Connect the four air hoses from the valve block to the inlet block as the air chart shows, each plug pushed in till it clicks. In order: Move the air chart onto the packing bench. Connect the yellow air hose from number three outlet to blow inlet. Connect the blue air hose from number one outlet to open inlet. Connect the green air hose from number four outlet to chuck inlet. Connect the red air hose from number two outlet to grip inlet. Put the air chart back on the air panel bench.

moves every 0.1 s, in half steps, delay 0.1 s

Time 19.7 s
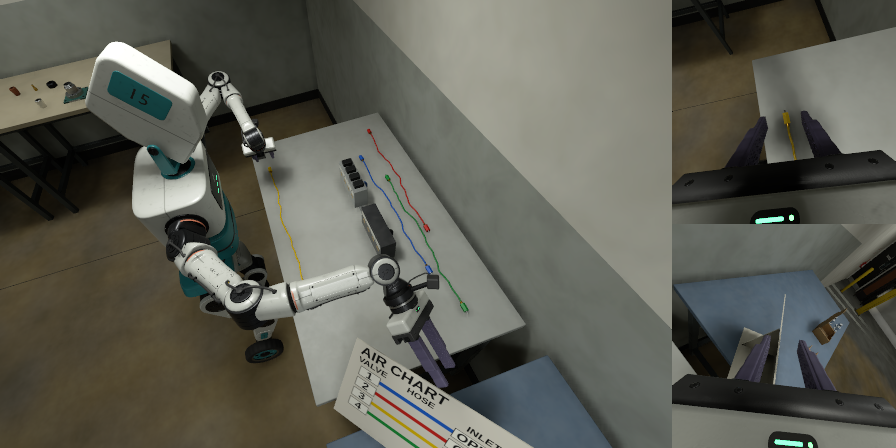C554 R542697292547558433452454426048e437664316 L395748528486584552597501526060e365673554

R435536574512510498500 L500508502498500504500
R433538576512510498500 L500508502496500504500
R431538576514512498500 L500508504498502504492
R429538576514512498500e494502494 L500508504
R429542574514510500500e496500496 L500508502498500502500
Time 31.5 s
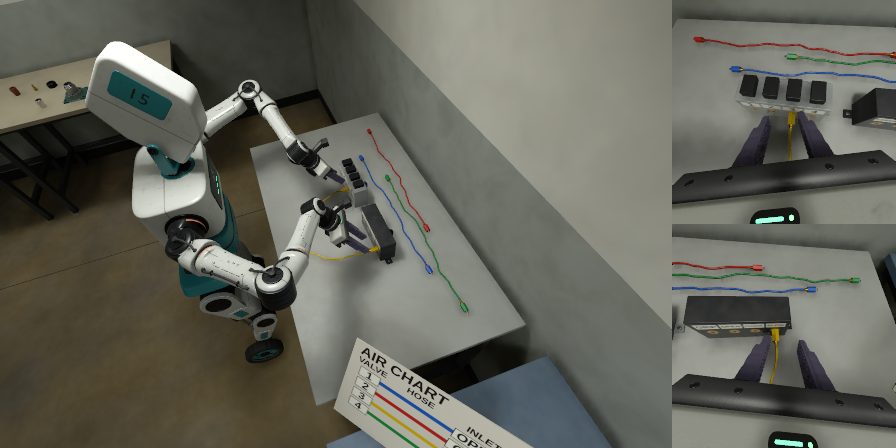C554 R504744405559581500508494401048e451672333 L480744489545583533562498422048e405667523

R490484490494526494500e513484532 L504482512500468502500
R490484488494526494500 L504482512500468500500
R490484488494526494500 L504482512498468500500
R488486488494526494500 L504484512498468502500
R488486488494524494500 L504484512498468502500
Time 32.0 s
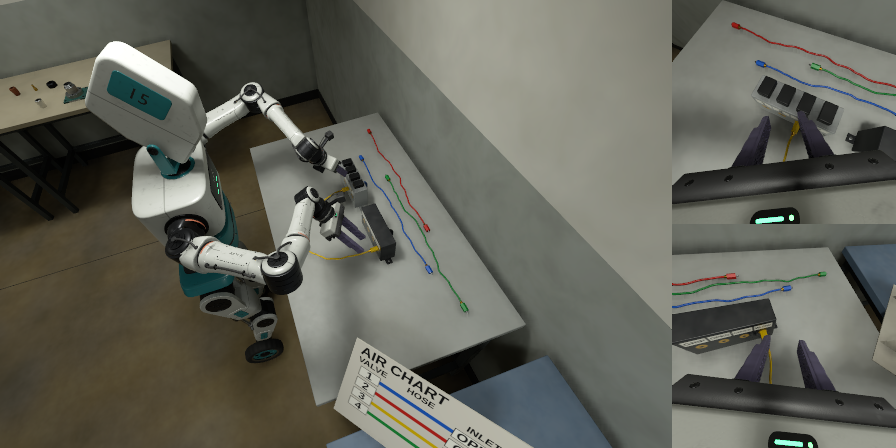C554 R501740402561577481483489402048e455669342 L482739493531584544583498444048e409666516

R488488488494524494500 L504486512498468500500
R488488490494524494500 L502488510500468500500
R490490492494522494500 L502490510500472502500
R492492492494518496500 L504492508498476502500
R494496494496510498500 L502494504500486500500
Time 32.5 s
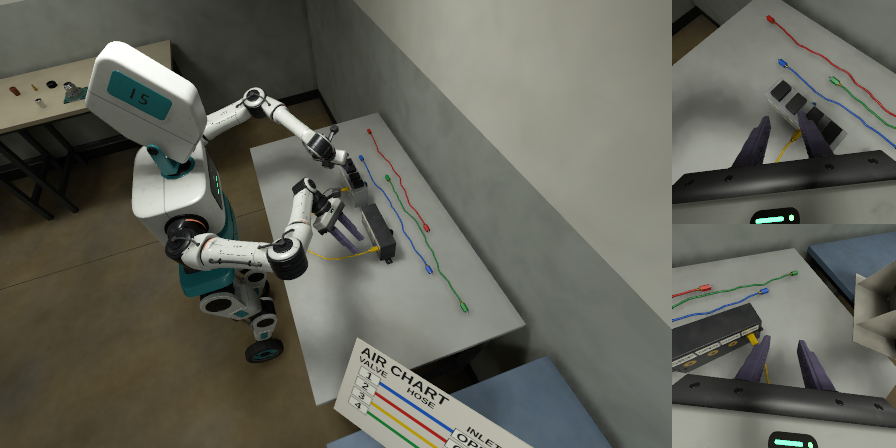C554 R498737399559572464462486409048e457668351 L482735496516585549595499470048e413667509

hold
hold
hold
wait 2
B504500500
B516500500
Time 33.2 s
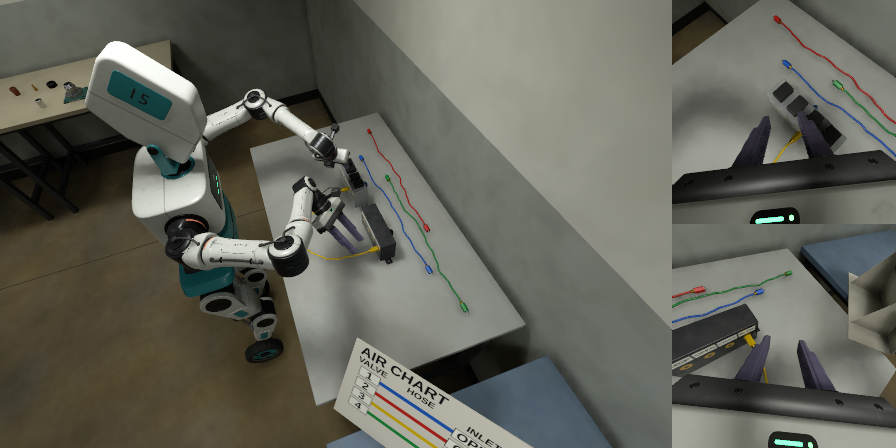C554 R498736399559571463461485409048e457668351 L482735496516585550596499472048e414667508

B531500500
B544500501
B550500501
B549500500
B542500500
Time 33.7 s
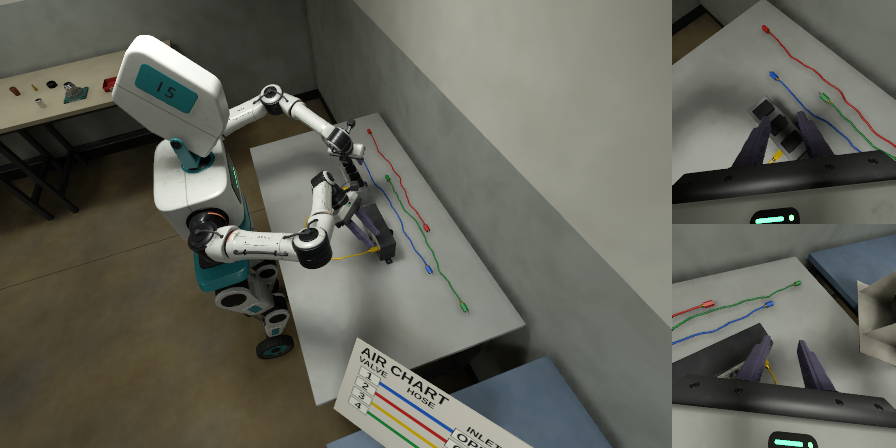C554 R518737406559572463461485409048e479668359 L502735503516585550596499472048e435667516

B530500500
B513500500
hold
hold
hold
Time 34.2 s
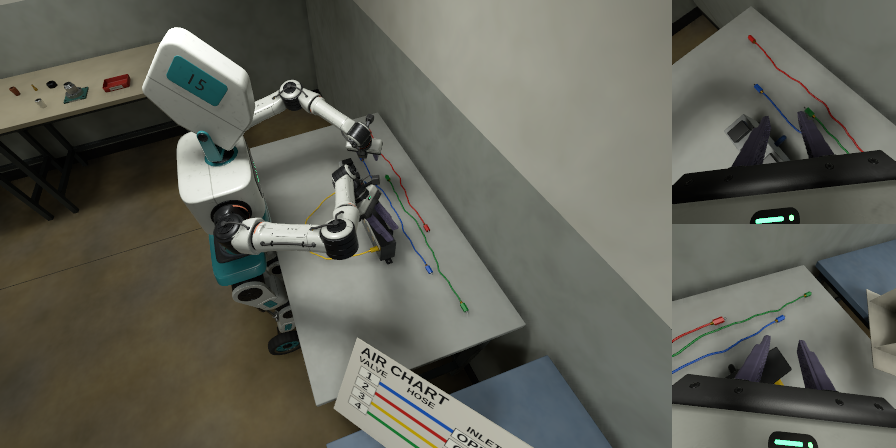C554 R528736409559572463461485409048e487668362 L512735506516585550596499472048e443667519

hold
hold
hold
hold
hold
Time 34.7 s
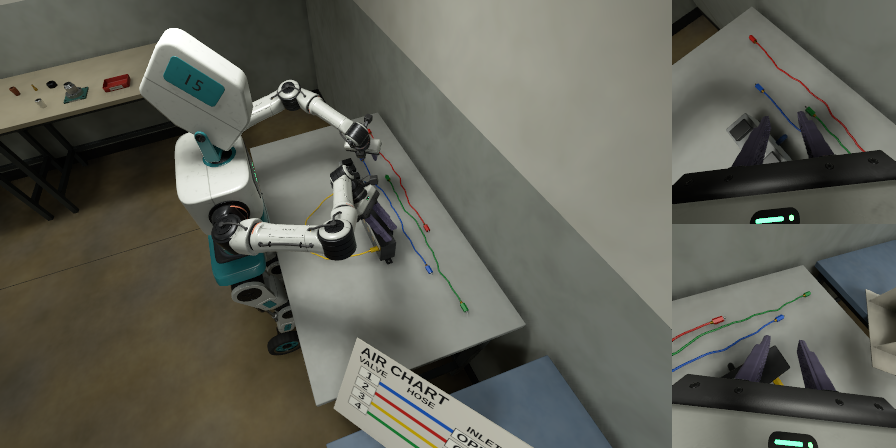C554 R527736409559571463461485409048e487668362 L512735506516585550596499472048e443667519

R518508493504510500500 L497508522498490500500
R537514483506520500500 L492516544494480500500
R547520480508528500500 L490524556492474502500
R551524478510530500500 L488526562492472502500
R553530476510530500500 L488532564492470500500
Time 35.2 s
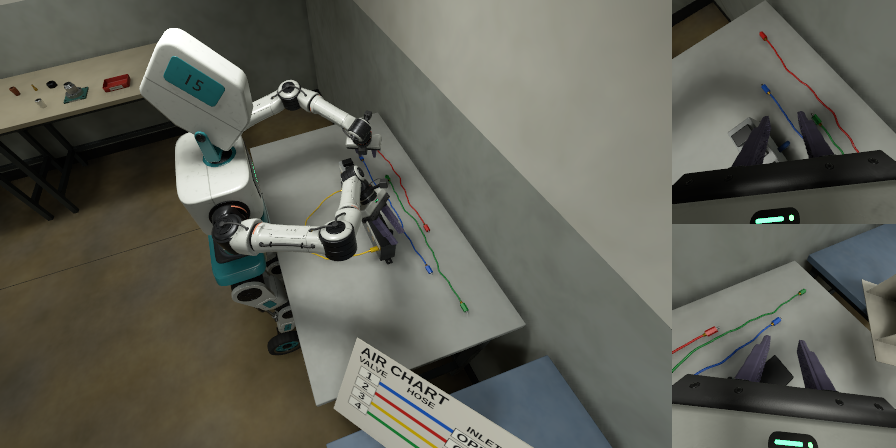C554 R536740406552574457446490416048e487672363 L510739516508587548599498488048e441670523

R555532476510532500500 L488536564492470500500
R555536478510532500500 L488540564494470502500
R555540478510530498500 L490544562494470500500
R555546476510530498500 L490550562492470500500
R553550478510530498500 L488554562492472500500
